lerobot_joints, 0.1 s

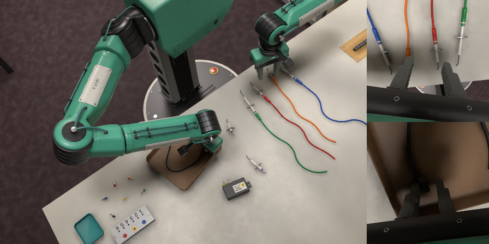R joints 110 51 -126 125 98 -72 146, 423 -246 823, -17 -3 -98, -97 -18 17, 26. L joints 96 32 -90 129 92 -88 77, 408 67 920, 7 -3 -100, -36 -93 0, 46. Torso joints 535. Camera 859 -491 1983, -42 19 -89, 63 77 -13
{"right_j1.pos": 110.3, "right_j2.pos": 51.5, "right_j3.pos": -125.5, "right_j4.pos": 125.3, "right_j5.pos": 98.3, "right_j6.pos": -72.2, "right_j7.pos": 146.3, "right_grip.pos": 24, "left_j1.pos": 96.0, "left_j2.pos": 31.6, "left_j3.pos": -89.9, "left_j4.pos": 129.3, "left_j5.pos": 91.8, "left_j6.pos": -88.2, "left_j7.pos": 76.6, "left_grip.pos": 42, "t1.pos": 534.9}

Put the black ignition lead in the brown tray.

{"right_j1.pos": 111.9, "right_j2.pos": 51.9, "right_j3.pos": -124.2, "right_j4.pos": 125.3, "right_j5.pos": 100.4, "right_j6.pos": -74.1, "right_j7.pos": 145.7, "right_grip.pos": 24, "left_j1.pos": 96.0, "left_j2.pos": 31.6, "left_j3.pos": -89.9, "left_j4.pos": 129.3, "left_j5.pos": 91.8, "left_j6.pos": -88.2, "left_j7.pos": 76.6, "left_grip.pos": 42, "t1.pos": 535.0}
